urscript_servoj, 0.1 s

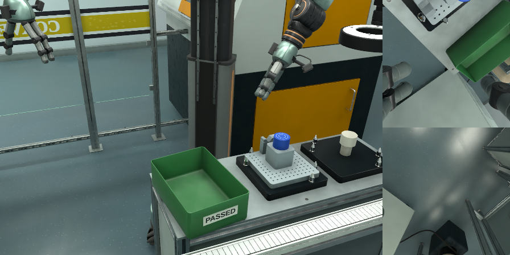R joints 53 0 55 0 -109 -90, 657 -237 312, 0 0 -100, 0 100 0, 126, tips 0 -75 146, 12 74 147, -12 74 147. L joints -56 109 114 -21 -5 -36, 427 373 216, 46 -32 -83, 89 21 41, 72, tips 0 45 146, 12 -44 147, -12 -44 147. Torso joints 945. Camera 1336 587 602, -79 -38 -48, -43 90 0
servoj([0.9279, 0.0001, 0.9664, -0.0009, -1.8938, -1.5711]) # right
rq_move(0) # right
set_thumb([0.000, -0.075, 0.146]) # right
set_index([0.012, 0.074, 0.147]) # right
set_middle([-0.012, 0.074, 0.147]) # right
servoj([-0.9779, 1.9084, 1.9835, -0.3684, -0.0860, -0.6360]) # left
rq_move(110) # left
set_thumb([0.000, 0.045, 0.146]) # left
set_index([0.012, -0.044, 0.147]) # left
set_middle([-0.012, -0.044, 0.147]) # left
set_torso([0.945])

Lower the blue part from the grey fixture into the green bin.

servoj([0.9271, 0.0001, 0.9685, -0.0010, -1.8946, -1.5710]) # right
servoj([-0.9696, 1.8216, 2.0168, -0.2870, -0.1725, -0.6203]) # left
rq_move(108) # left
